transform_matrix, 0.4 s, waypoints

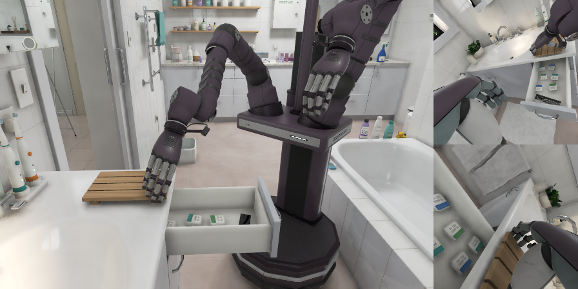R 797 -6 153, 27 -27 -92, 69 72 -1, 114, tips 15 -35 132, 21 124 134, 4 123 134, -13 116 132, -29 114 116. L 472 288 369, 0 0 -100, -100 1 0, 99, tips 15 15 139, 21 -99 141, 4 -99 140, -13 -100 136, -27 -102 121. Camera 1197 576 564, -68 -62 -39, -67 74 0
right matrix: -0.668 0.695 0.267 0.797 0.638 0.719 -0.274 -0.006 -0.383 -0.013 -0.924 0.153; gripper: 0.114; thumb: 0.015 -0.035 0.132; index: 0.021 0.124 0.134; middle: 0.004 0.123 0.134; ring: -0.013 0.116 0.132; little: -0.029 0.114 0.116
left matrix: -0.014 -1.000 -0.004 0.472 -1.000 0.014 -0.001 0.288 0.001 0.004 -1.000 0.369; gripper: 0.099; thumb: 0.015 0.015 0.139; index: 0.021 -0.099 0.141; middle: 0.004 -0.099 0.140; ring: -0.013 -0.100 0.136; little: -0.027 -0.102 0.121

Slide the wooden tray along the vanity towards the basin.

right matrix: -0.665 0.699 0.263 0.796 0.649 0.715 -0.262 -0.004 -0.371 -0.004 -0.929 0.182; thumb: 0.016 -0.049 0.118; index: 0.021 0.137 0.121; middle: 0.004 0.136 0.121; ring: -0.013 0.129 0.122; little: -0.031 0.133 0.101
left matrix: -0.270 -0.963 -0.007 0.519 -0.963 0.270 -0.001 0.258 0.003 0.006 -1.000 0.314; gripper: 0.065; thumb: 0.015 -0.004 0.140; index: 0.021 -0.081 0.141; middle: 0.004 -0.081 0.140; ring: -0.012 -0.082 0.136; little: -0.028 -0.082 0.121
